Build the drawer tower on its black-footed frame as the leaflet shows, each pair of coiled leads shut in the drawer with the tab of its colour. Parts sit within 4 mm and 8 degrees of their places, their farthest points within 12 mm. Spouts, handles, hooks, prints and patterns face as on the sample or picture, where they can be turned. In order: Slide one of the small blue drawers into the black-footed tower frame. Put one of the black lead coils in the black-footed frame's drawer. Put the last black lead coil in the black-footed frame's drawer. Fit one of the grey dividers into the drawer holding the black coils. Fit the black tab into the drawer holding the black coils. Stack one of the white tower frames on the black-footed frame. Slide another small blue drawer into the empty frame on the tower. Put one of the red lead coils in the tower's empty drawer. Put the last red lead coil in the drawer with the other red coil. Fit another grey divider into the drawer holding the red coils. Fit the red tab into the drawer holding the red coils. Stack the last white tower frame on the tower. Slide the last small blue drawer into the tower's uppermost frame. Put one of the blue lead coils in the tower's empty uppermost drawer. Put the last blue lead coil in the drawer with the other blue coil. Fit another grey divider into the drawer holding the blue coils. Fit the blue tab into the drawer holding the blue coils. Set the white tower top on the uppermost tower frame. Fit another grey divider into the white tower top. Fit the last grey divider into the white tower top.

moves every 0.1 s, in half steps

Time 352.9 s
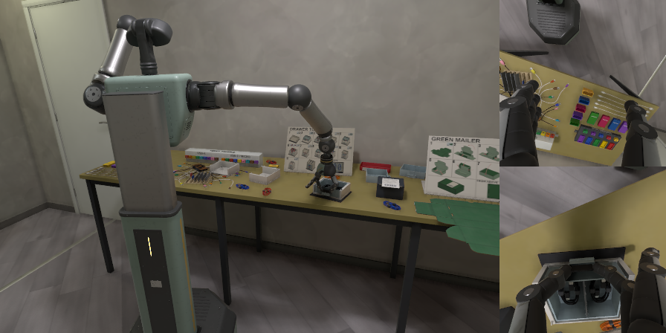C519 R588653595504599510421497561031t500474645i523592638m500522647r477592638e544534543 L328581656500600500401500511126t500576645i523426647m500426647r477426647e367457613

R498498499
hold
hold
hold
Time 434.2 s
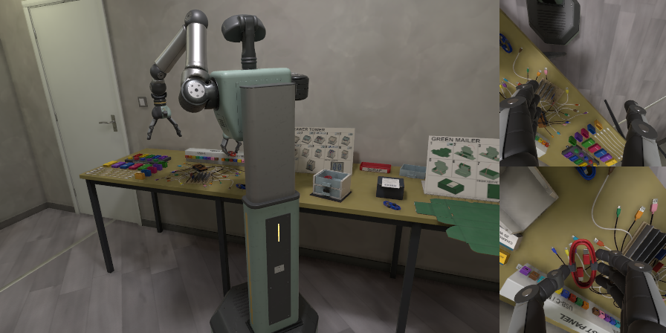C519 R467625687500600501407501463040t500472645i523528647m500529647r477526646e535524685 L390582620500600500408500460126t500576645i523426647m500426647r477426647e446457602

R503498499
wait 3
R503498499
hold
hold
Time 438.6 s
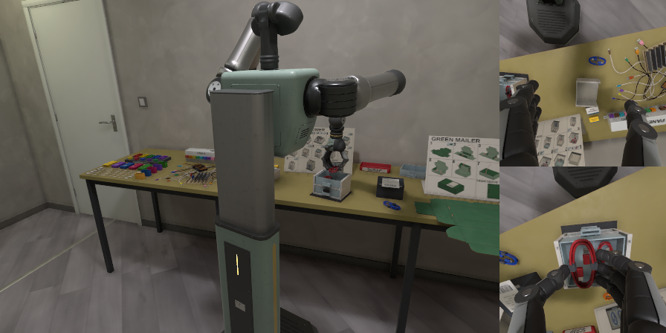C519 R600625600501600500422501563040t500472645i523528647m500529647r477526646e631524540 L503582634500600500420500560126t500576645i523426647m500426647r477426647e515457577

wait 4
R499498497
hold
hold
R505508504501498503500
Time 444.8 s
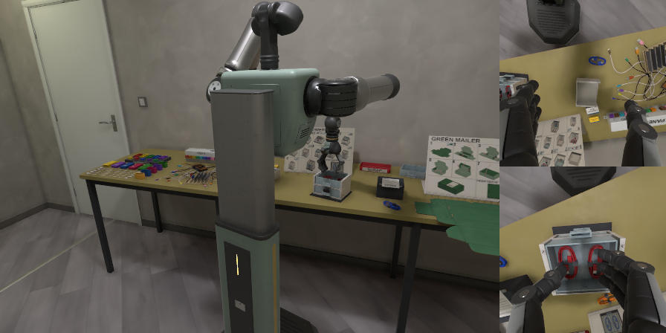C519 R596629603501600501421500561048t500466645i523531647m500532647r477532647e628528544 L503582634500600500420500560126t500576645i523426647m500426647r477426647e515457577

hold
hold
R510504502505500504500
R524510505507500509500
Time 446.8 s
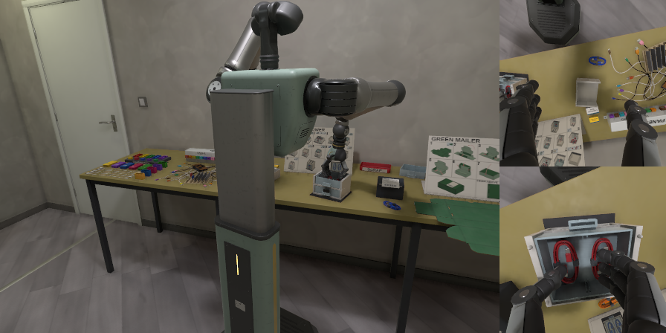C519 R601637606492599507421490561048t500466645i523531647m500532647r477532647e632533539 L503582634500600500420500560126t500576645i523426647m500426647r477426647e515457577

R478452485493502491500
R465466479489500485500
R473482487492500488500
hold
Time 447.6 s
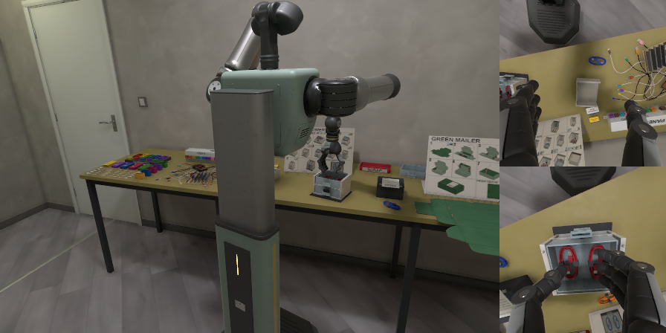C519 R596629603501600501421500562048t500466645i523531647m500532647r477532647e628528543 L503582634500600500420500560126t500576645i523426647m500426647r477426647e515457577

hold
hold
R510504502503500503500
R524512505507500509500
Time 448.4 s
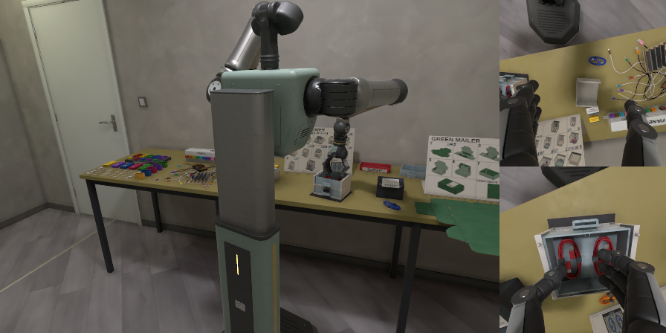C519 R602635605493600507422490561048t500466645i523531647m500532647r477532647e633533538 L503581634500600500420500560126t500576645i523426647m500426647r477426647e515457577

R497522501
R495514502e492506510
R496508500e493498506
R496504498e495502507
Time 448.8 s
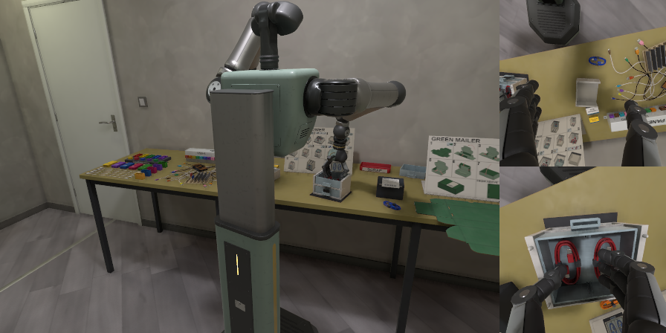C519 R602639606493599507422490561048t500466645i523531647m500532647r477532647e632534539 L503582634500600500420500560126t500576645i523426647m500426647r477426647e515457577

R495502502
R494500504
R495500502
R496500500
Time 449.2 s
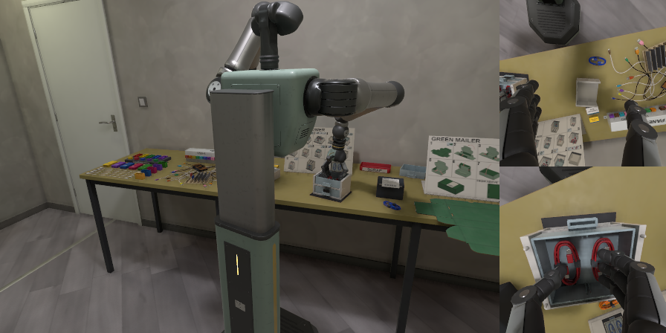C519 R601639606493600507422490561048t500466645i523531647m500532647r477532647e631535540 L503581634500600500420500560126t500576645i523426647m500426647r477426647e515457577

R496496498
R499488497
R497466497
R492450492499500497500
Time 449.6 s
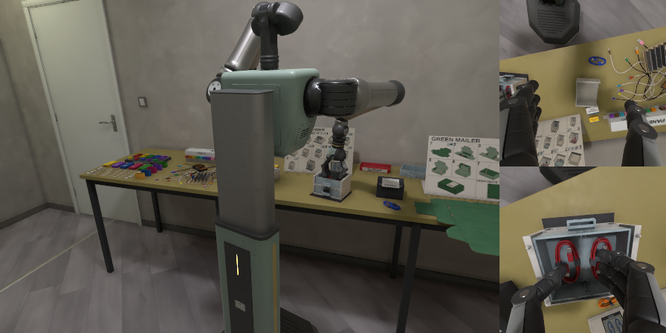C519 R601636606493599507422490561048t500466645i523531647m500532647r477532647e632533540 L503582634500600500420500560126t500576645i523426647m500426647r477426647e515457577

R481454483493500491500
R469466476488500487500
R475480483490500487500
R490494494496500494500
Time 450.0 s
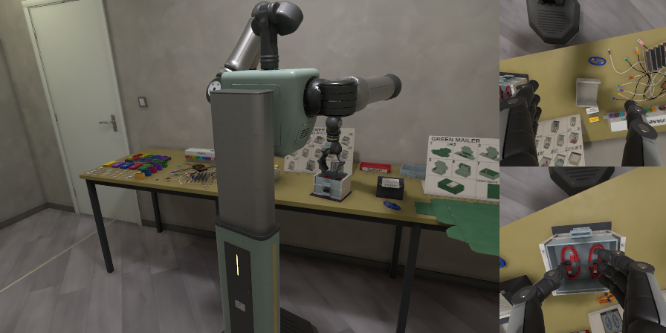C519 R596629603501600501421500562048t500466645i523531647m500532647r477532647e628528543 L503581634500600500420500560126t500576645i523426647m500426647r477426647e515457577

hold
hold
R502498496
hold
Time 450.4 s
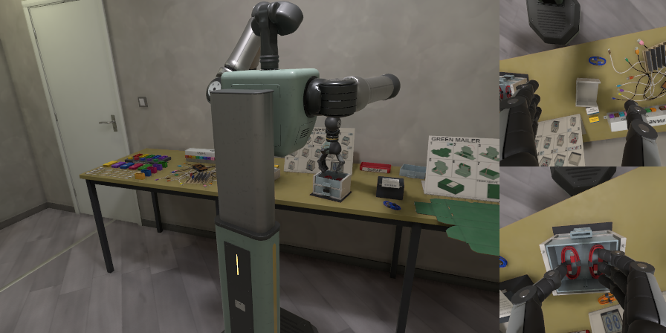C519 R596629603501600501421500562048t500466645i523531647m500532647r477532647e628528544 L503582634500600500420500560126t500576645i523426647m500426647r477426647e515457577

hold
hold
Lt500502499i500498499m500498499r500498499
Lt500509495i500491496m500491496r500491496
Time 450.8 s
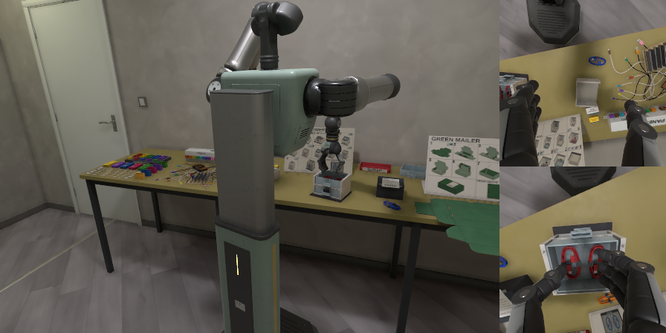C519 R596629603501600501421500562048t500466645i523531647m500532647r477532647e628528543 L503582634500600500420500560126t500576645i523426646m500426646r477426646e515457577

Lt500518488i500481489m500481489r500481489
Lt500524483i500476485m500476485r500476485
Lt500520483i500481486m500481486r500481486
Li500488491m500488491r500488491
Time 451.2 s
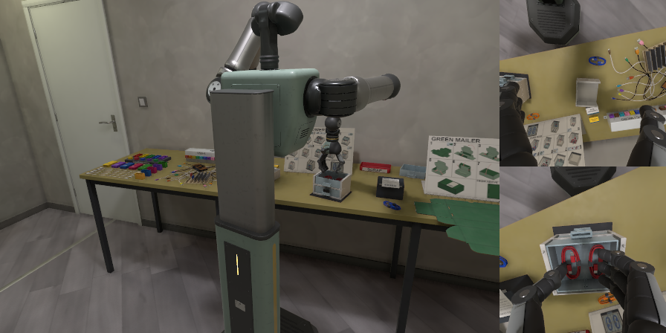C519 R596629603501600501421500562048t500466645i523531647m500532647r477532647e628528543 L503582634500600500420500560126t500596631i523403633m500403633r477403633e515457577

Lt500507493
hold
hold
R507488483 L486508503500498500500t500497503i500504502m500504502r500504502
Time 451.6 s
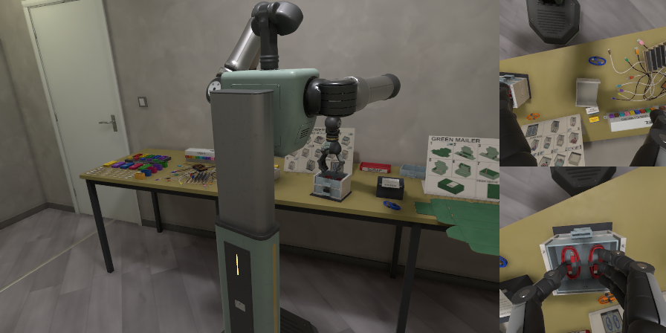C519 R596629602501600501421500562048t500466645i523531647m500532647r477532647e628528543 L503582634500600500420500560126t500602625i523398629m500398629r477398629e515457577

R516476467 L468520510500496500500t500493507i500508505m500508505r500508505
R528462449 L449534520501492498500t500490509i500511506m500511506r500511506
R537452431e544460440 L433546526499490497500t500488510i500511507m500511507r500511507
R543446422e543438431 L424554532499488497500t500488510i500512508m500512508r500512508e487542594
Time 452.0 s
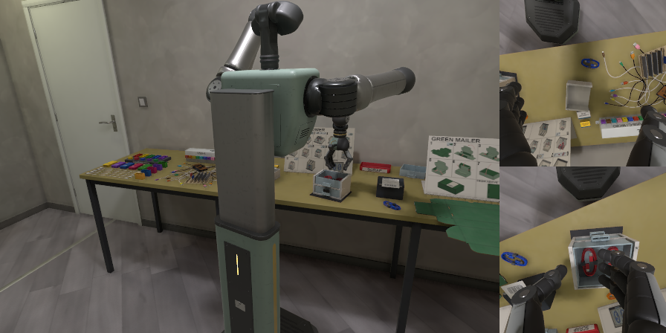C519 R603620590501600501421500562048t500466645i523531647m500532647r477532647e636522534 L491590639502600499417502555126t500593634i523410636m500410636r477410636e512460589

R544444419497498501500e540440423 L420556532501488498500t500487509i500511508m500511508r500511508e490554593
R547442418e539456415 L417558533501488498500t500487508i500511507m500511507r500511507e491564591
R547442418e534462412 L421554535501488498500t500487507i500512507m500512507r500512507e474560589
R544444419e523450412 L422554533501488498500t500487505i500512505m500512505r500512505
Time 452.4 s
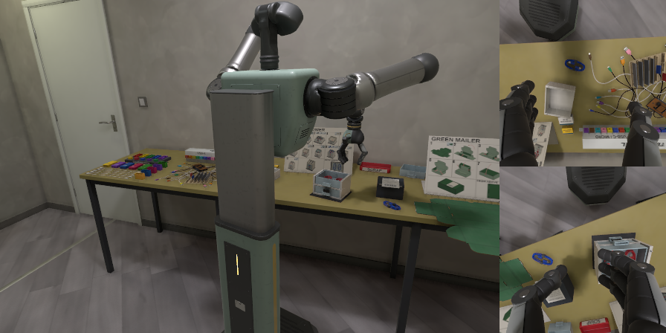C519 R613608573501600501421500561048t500466645i523531647m500532647r477532647e644511515 L474603647503600499412503547126t500579643i523423645m500423645r477423645e508472609

R545442417e519452406 L418556531501488498500t500490503i500512503m500512503r500512503
R542442418e516468403 L418556531501488498500t500493501i500511501m500511501r500511501
R544442419e511474399 L419556534501488498500t500497500i500510500m500510500r500510500
R546444419e502470401 L421556535501488498500t500498500i500510500m500510500r500510500
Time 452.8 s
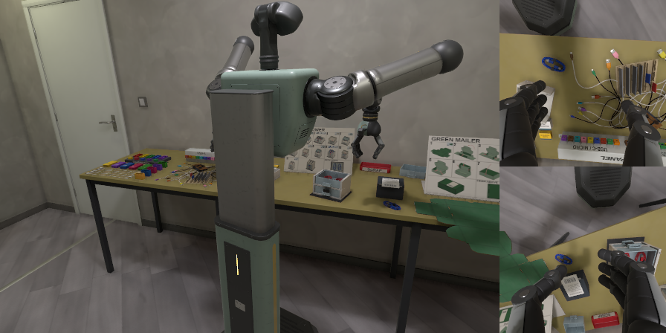C519 R623596555501600501421500561048t500466645i523531647m500532647r477532647e648503492 L457615655505600499408505539115t500570645i523438647m500438647r477438647e493483625

R546444419497498501500e496476403 L422554533501488498500t500496500i500510500m500510500r500510500
R545444421e494488404 L422556533501488498500t500492500i500511500m500511500r500511500
R541448426e487490415 L422556533501488498500t500490500i500510500m500510500r500510500
R532460442e487490436 L422554533501488498500t500489500i500510500m500510500r500510500
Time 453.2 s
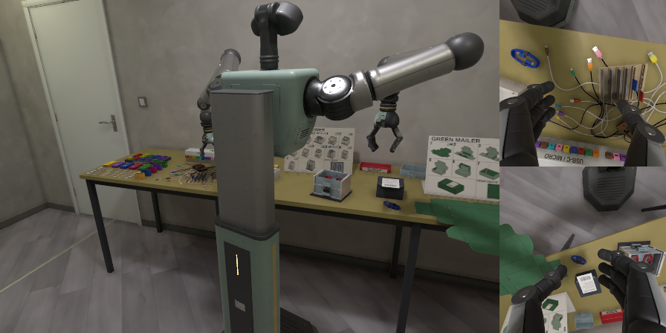C519 R632585539500600501420499560048t500466645i523531647m500532647r477532647e646500470 L440628663507600499405507530094t500562645i523450647m500450647r477450647e477496635

R522472462 L420556532501488498500t500489500i500511500m500511500r500511500
R510486480 L419556534501488498500t500490500i500511500m500511500r500511500
R503494493 L421556535501488498500t500490500i500511500m500511500r500511500
R501498498 L424554533501486498500t500489500i500511500m500511500r500511500
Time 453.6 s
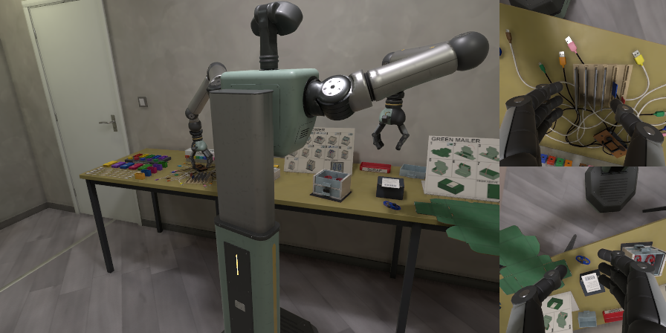C519 R634582535500600500420500560048t500466645i523531647m500532647r477532647e645500464 L423641671509600499403509521071t500551646i523463647m500463647r477463647e459510638

R501498498500500500500 L430550528501488498500t500489499i500511499m500511499r500511499
L444538520501492498500t500489499i500512499m500512499r500512499
L462524513500494500500t500490500i500512500m500512500r500512500
L482510506t500490500i500512500m500512500r500512500
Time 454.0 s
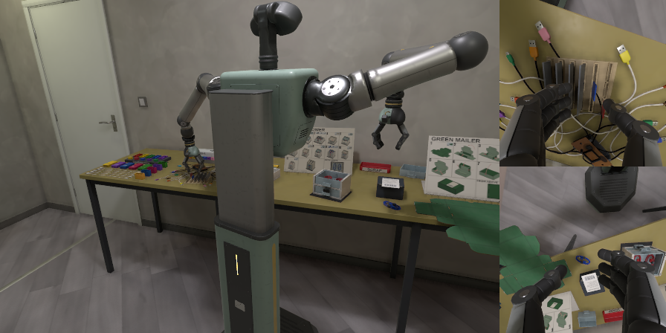C519 R634582535500600500420500560048t500466645i523531647m500532647r477532647e645500464 L412649675510600499402510515045t500540645i523477647m500477647r477477647e445522637

L497500501t500489500i500511500m500511500r500511500
Lt500488500i500511500m500511500r500511500
Lt500488500i500505500m500505500r500505500
R499500497 Lt500488500i500505500m500505500r500505500
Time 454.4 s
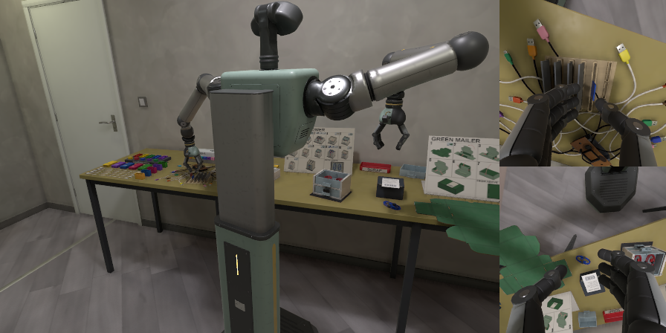C519 R634582535500600500420500560048t500466645i523531647m500532647r477532647e645500464 L412649675510600499402510515022t500527645i523487647m500487647r477487647e445522637

Lt500488500
Lt500487500
Lt500496499i500503499m500503499r500503499
Lt500490496i500506498m500506498r500506498
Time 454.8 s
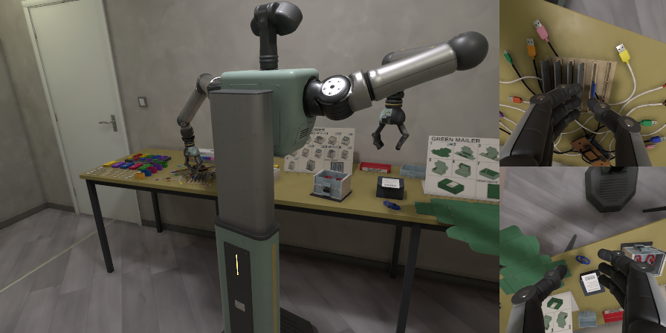C519 R634582536500600500420500560048t500466645i523531647m500532647r477532647e645500464 L412649675510600499402510515008t500516645i523490646m500490646r477490646e445522637

Lt500498500i500499500m500499500r500499500
Lt500498500i500499500m500499500r500499500
R502500496 L501498498t500494498i500502499m500502499r500502499
Lt500500501i500499501m500499501r500499501
L501496498t500499500i500501500m500501500r500501500
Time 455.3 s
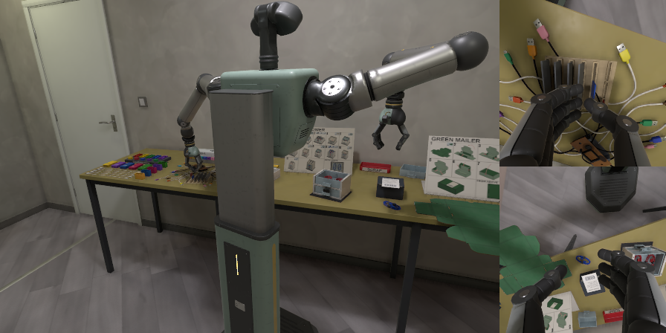C519 R634582535500600500420500560048t500466645i523531647m500532647r477532647e645500464 L412649676510600499402510515001t500511643i523492646m500492646r477492646e445522637

Lt500496498i500502499m500502499r500502499
Lt500501501i500498500m500498500r500498500
hold
Li500497501m500497501r500497501
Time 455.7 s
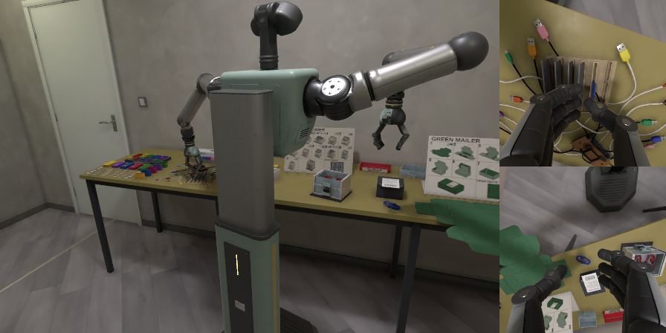C519 R634582535500600500420500560048t500466645i523531647m500532647r477532647e645500464 L412648676510600499402510515004t500512644i523490646m500490646r477490646e445522637

Lt500501501
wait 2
L502504494501500498500
L505508493
L505510493498500499500
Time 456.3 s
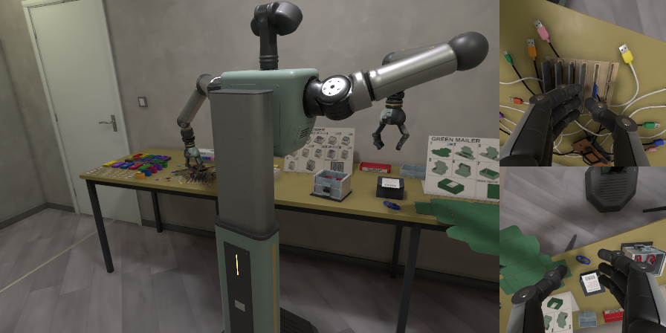C519 R634582535500600500420500560048t500466645i523531647m500532647r477532647e645500464 L413650675510599499402510515005t500512645i523490646m500490646r477490646e445523637

L505510493498500499500
hold
hold
hold
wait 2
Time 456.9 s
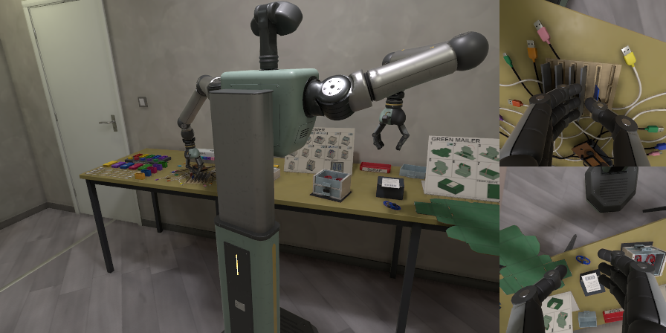C519 R634582535500600500420500560048t500466645i523531647m500532647r477532647e645500464 L413651674511599499402511515005t500512645i523490646m500490646r477490646e444524637

L505504498
L509508499
L507512499e511518505
L503512499e509522504
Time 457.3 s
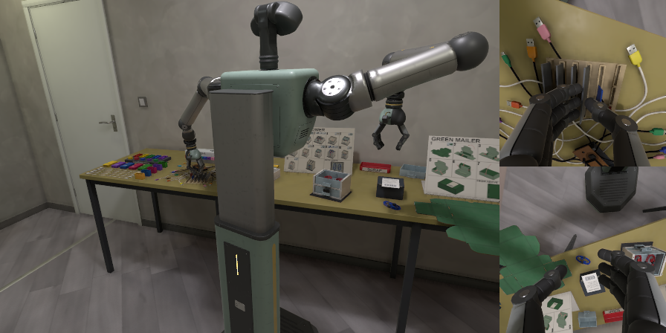C519 R634582535500600500420500560048t500466645i523531647m500532647r477532647e645500464 L415654675511599499402511515005t500512645i523490646m500490646r477490646e446526638

L502512496e507522503
Re501498503 L501512498501500498500e504522502
L497508497e501520503
L493502497e500514500
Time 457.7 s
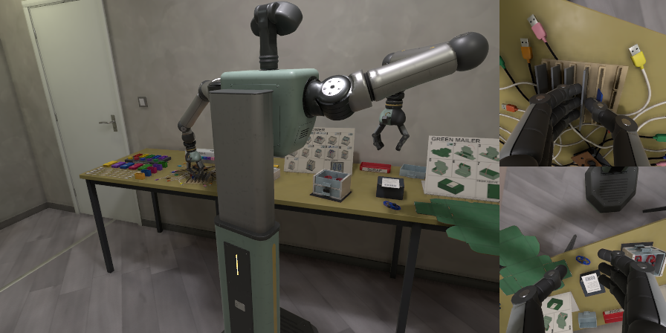C519 R634583535500600500420500560048t500466645i523531647m500532647r477532647e645500464 L414656675511599499402511515005t500512645i523490646m500490646r477490646e446531638

Le504508502
hold
hold
hold
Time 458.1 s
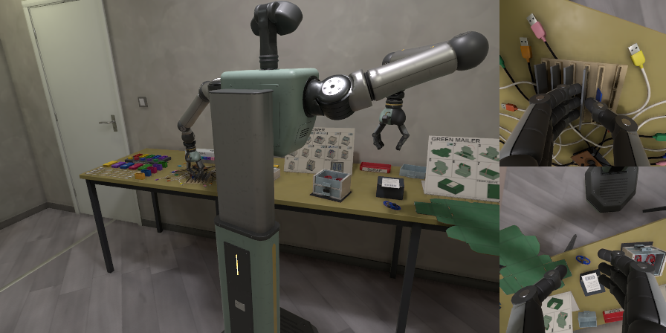C519 R634582535500600500420500560048t500466645i523531647m500532647r477532647e645500464 L414656675511599499402511515005t500512645i523490646m500490646r477490646e447532638

hold
Lt500497500i500503500m500503500r500503500
Lt500495500i500504500m500504500r500504500
Lt500495500i500504500m500504500r500504500
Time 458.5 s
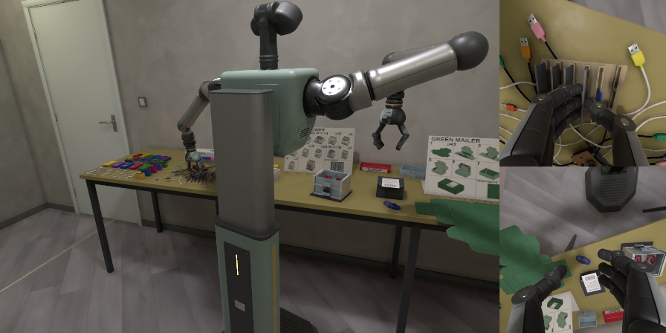C519 R634582535500600500420500560048t500466645i523531647m500532647r477532647e645500464 L414656675511599499402511515001t500510645i523492647m500492647r477492647e447532638

Lt500499500i500505500m500505500r500505500
Lt500490495i500504498m500504498r500504498
Lt500480489i500509495m500509495r500509495
Lt500473483i500513493m500513493r500512493
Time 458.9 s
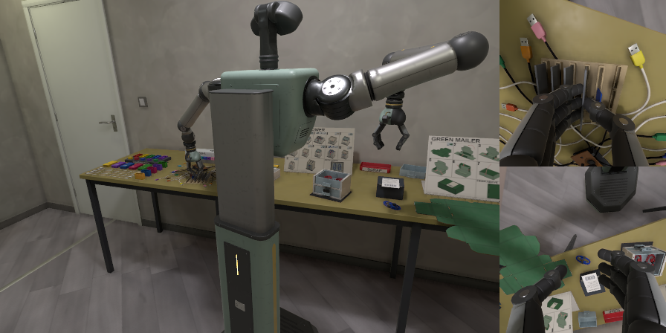C519 R634582535500600500420500560048t500466645i523531647m500532647r477532647e645500464 L414656675511599499402511515000t500508645i523493646m500493646r477493646e447532638

hold
L501492498r500513494
L501482498t500475485i500514494
L502468496m500514494e515482506
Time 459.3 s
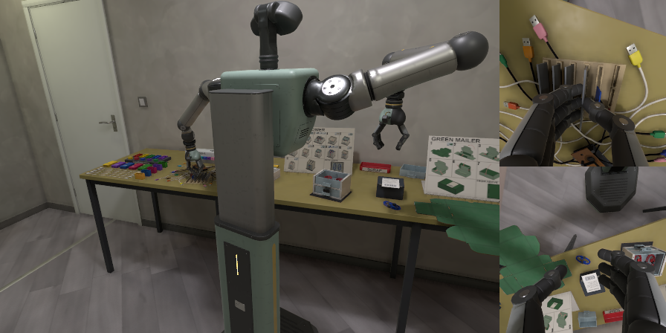C519 R634582535500600500420500560048t500466645i523531647m500532647r477532647e645500464 L414654675511599499402511515000t500508644i523493646m500493646r477493646e447530638

L502456496e522478509
R502498496 L501456498
L501464498
L497476497
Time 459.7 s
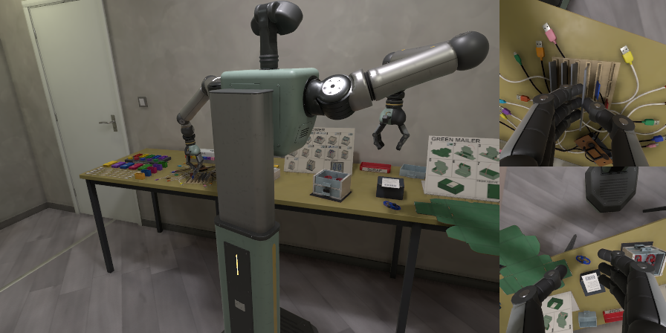C519 R634582535500600500420500560048t500466645i523531647m500532647r477532647e645499464 L414646675511599499402511515000t500508644i523493646m500493646r477493646e451525639

hold
hold
hold
hold
hold
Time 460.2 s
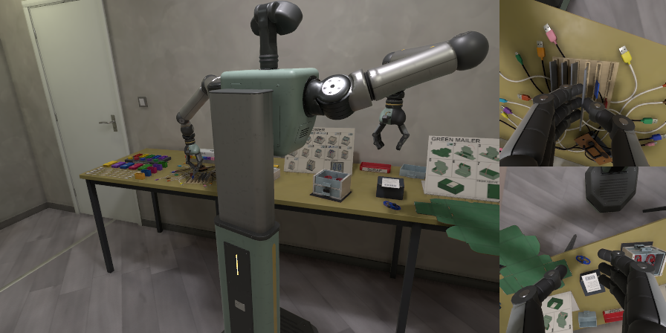C519 R634582535500600500420500560048t500466645i523531647m500532647r477532647e645500464 L414645675511599499402511515000t500508644i523493646m500493646r477493646e451524639

L518492492
L539486488
L566478482
L584472474
